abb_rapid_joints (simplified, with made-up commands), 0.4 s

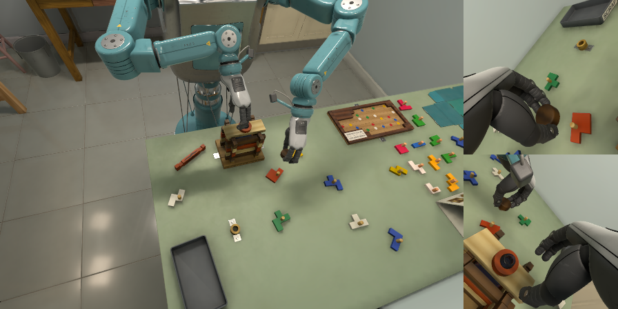R joints 93 21 -82 112 49 -94 78, 499 -27 211, 3 -5 -100, 99 12 2, 55, tips 15 13 124, 24 83 125, 7 83 125. L joints 108 28 -115 86 66 -45 60, 629 118 141, 1 0 -100, -97 24 -1, 27, tips 15 -25 124, 24 -67 125, 7 -67 125. Torso joints 274. Base. Camera 942 -229 761, -48 23 -85, 28 95 10
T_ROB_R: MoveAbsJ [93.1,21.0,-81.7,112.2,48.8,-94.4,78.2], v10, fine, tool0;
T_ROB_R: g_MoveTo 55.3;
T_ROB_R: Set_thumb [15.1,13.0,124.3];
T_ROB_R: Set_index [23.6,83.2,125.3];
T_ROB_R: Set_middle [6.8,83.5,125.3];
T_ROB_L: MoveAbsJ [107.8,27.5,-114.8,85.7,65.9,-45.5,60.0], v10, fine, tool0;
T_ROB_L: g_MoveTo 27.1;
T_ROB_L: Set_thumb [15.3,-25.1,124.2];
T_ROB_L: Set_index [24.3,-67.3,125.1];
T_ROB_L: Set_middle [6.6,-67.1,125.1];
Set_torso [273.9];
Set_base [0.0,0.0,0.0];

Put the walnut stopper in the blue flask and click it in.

T_ROB_R: MoveAbsJ [91.3,33.1,-88.7,120.2,42.9,-87.3,65.8], v300, fine, tool0;
T_ROB_R: g_MoveTo 34.7;
T_ROB_R: Set_thumb [15.1,21.1,124.3];
T_ROB_R: Set_index [23.6,74.8,125.4];
T_ROB_R: Set_middle [6.8,75.0,125.3];
T_ROB_L: MoveAbsJ [113.3,26.1,-111.8,97.1,65.5,-55.1,69.2], v200, fine, tool0;
T_ROB_L: g_MoveTo 12.5;
T_ROB_L: Set_thumb [16.9,-40.1,120.6];
T_ROB_L: Set_index [23.1,-59.5,123.1];
T_ROB_L: Set_middle [6.3,-60.8,122.5];
Set_base [0.1,-0.1,0.0];
